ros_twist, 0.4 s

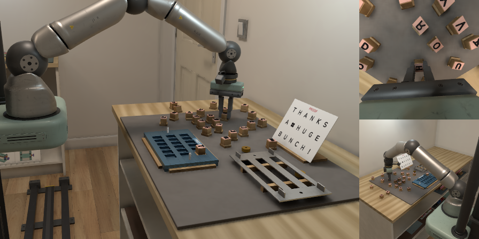R 685 -26 31, 0 0 -100, -79 61 0, 19. Base. Camera 140 -1156 411, 30 90 -31, 95 -30 3

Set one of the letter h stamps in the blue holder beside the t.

twist: {linear: {x: -0.004, y: -0.006, z: 0.036}, angular: {x: 0.00, y: 0.00, z: 0.02}}
gripper: {position: 0.000}
cmd_vel: {linear: {x: 0.000, y: 0.000}, angular: {z: 0.000}}
